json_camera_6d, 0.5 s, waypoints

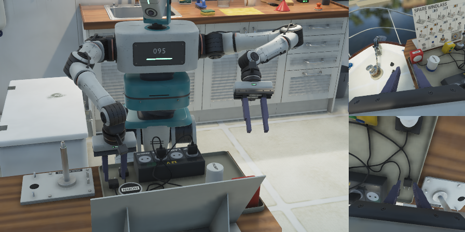R -194 194 1446, -8 77 64, -96 10 -24, 43. L 274 41 1465, 4 91 -41, -100 2 -6, 46. Base. Camera 860, 1 -90 -43
{"right": {"position": [-0.194, 0.194, 1.446], "rotation": [0.253, 0.631, -0.733, -0.965, 0.104, -0.242], "gripper": 0.043}, "left": {"position": [0.274, 0.041, 1.465], "rotation": [0.052, -0.410, -0.911, -0.998, 0.015, -0.064], "gripper": 0.046}, "base": [0.000, 0.000, 0.000]}

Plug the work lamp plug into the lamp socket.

{"right": {"position": [-0.197, 0.220, 1.466], "rotation": [0.250, 0.657, -0.711, -0.964, 0.103, -0.244], "gripper": 0.003}, "left": {"position": [0.274, 0.040, 1.465], "rotation": [0.052, -0.411, -0.910, -0.998, 0.015, -0.064], "gripper": 0.046}, "base": [0.000, 0.000, 0.000]}
